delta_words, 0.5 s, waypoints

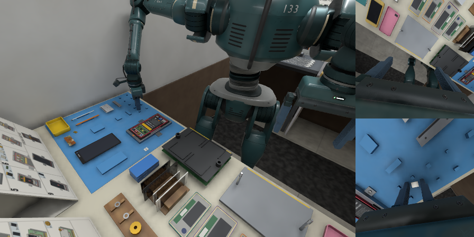R -192 520 752, 0 100 0, -35 0 94, 28. L 296 260 283, 0 100 0, -92 0 40, 110. Base. Camera 532, 2 62 78, 100 -3 0

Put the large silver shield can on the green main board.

R down 1 tipaway 0 close 6 L right 0 B500500500
